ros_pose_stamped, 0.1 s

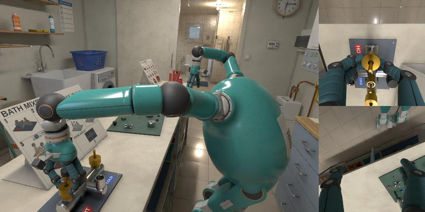R 345 -239 201, 0 -1 -100, 4 100 -1, 126, tips 0 -75 146, 12 74 147, -12 74 147. L 303 730 95, -4 0 -100, 96 29 -4, 31, tips 0 24 145, 12 -25 146, -12 -24 146. Base. Camera -151 974 501, 50 -80 -33, -84 -54 5
right_pose: {position: {x: 0.3450, y: -0.2389, z: 0.2010}, orientation: {x: 0.018, y: 1.000, z: -0.006, w: 0.001}}
right_gripper: {position: 0.1261}
right_thumb: {thumb_x: 0.0000, thumb_y: -0.0749, thumb_z: 0.1456}
right_index: {index_x: 0.0115, index_y: 0.0736, index_z: 0.1467}
right_middle: {middle_x: -0.0115, middle_y: 0.0736, middle_z: 0.1467}
left_pose: {position: {x: 0.3030, y: 0.7296, z: 0.0954}, orientation: {x: -0.596, y: -0.802, z: 0.013, w: 0.018}}
left_gripper: {position: 0.0308}
left_thumb: {thumb_x: 0.0000, thumb_y: 0.0236, thumb_z: 0.1448}
left_index: {index_x: 0.0115, index_y: -0.0249, index_z: 0.1464}
left_middle: {middle_x: -0.0115, middle_y: -0.0237, middle_z: 0.1464}
base: {forward: 0.0000, left: 0.0000, turn_left: 0.000}

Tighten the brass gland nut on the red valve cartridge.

right_pose: {position: {x: 0.3448, y: -0.2386, z: 0.2012}, orientation: {x: 0.018, y: 1.000, z: -0.006, w: 0.001}}
left_pose: {position: {x: 0.3026, y: 0.7289, z: 0.0954}, orientation: {x: -0.776, y: -0.631, z: 0.008, w: 0.016}}
left_gripper: {position: 0.0161}
left_thumb: {thumb_x: 0.0000, thumb_y: 0.0020, thumb_z: 0.1360}
left_index: {index_x: 0.0115, index_y: -0.0071, index_z: 0.1405}
left_middle: {middle_x: -0.0115, middle_y: -0.0058, middle_z: 0.1405}
base: {forward: 0.0001, left: -0.0001, turn_left: 0.000}
